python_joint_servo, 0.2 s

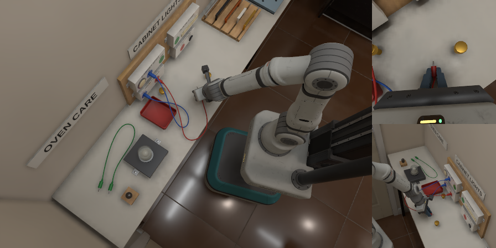R joints 5 9 140 -56 21 95, 445 -99 15, 29 -33 -90, -75 -66 0, 13. Torso joints 411. Base. Camera 440 406 1036, 2 -32 -95, -96 -26 6
arm.servo_j([0.080, 0.149, 2.442, -0.973, 0.374, 1.655])
arm.gripper.move(0.013)
torso.move(0.411)
base.move(0.000, 0.000, 0.000)

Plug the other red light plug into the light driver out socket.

arm.servo_j([0.084, 0.131, 2.435, -0.920, 0.389, 1.595])
arm.gripper.move(0.000)
base.move(0.000, 0.000, -0.001)
